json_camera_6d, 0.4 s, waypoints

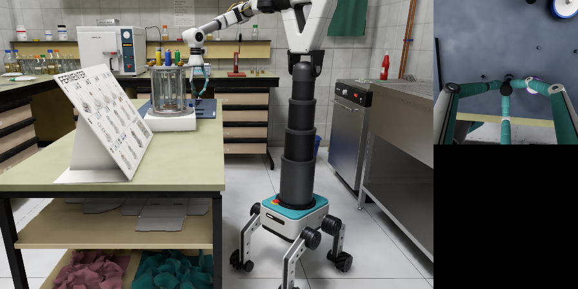R -107 -272 1743, 0 95 30, 42 -27 86, 16, tips 0 -13 199, 12 7 199, -13 8 199. Base. Camera 1157, 0 -95 -30
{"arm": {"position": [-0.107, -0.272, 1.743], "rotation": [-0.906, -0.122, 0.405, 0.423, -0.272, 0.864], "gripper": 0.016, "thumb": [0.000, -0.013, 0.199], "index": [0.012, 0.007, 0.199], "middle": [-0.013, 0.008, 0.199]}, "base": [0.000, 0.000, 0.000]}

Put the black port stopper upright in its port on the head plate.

{"arm": {"position": [-0.124, -0.342, 1.578], "rotation": [-0.905, -0.119, 0.407, 0.424, -0.278, 0.862], "gripper": 0.001, "thumb": [0.000, 0.003, 0.193], "index": [-0.009, -0.006, 0.190], "middle": [0.008, -0.004, 0.190]}, "base": [0.000, 0.000, 0.000]}
